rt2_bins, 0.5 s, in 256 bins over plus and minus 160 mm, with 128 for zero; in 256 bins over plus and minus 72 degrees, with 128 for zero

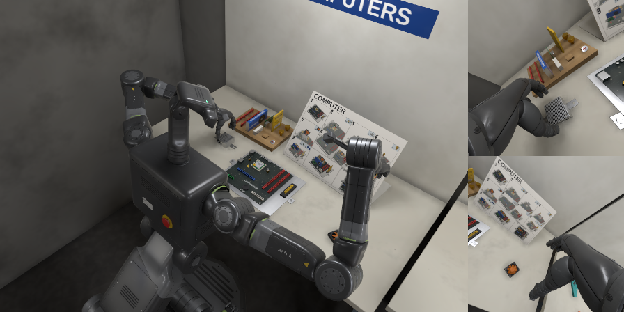R 340 -444 334, 0 0 -100, 100 0 0, 96, tips 15 -12 123, 21 106 124, 4 106 125, -13 107 122, -28 104 102. L 458 217 67, 0 0 -100, -100 -3 0, 72, tips 15 -3 125, 23 -91 125, 6 -90 125, -10 -40 66, -21 -39 60. Base. Camera -424 -666 1110, 53 49 -69, 69 -72 1

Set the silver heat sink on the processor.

0 128 128 128 128 128 128 0 128 128 128 128 128 128 128 128 128 128 128 128 128 128 128 129 128 106 128 128 128 63 128 128 128 128 128 128 128 128 128 128 128 128 128 128 128 128 128 128
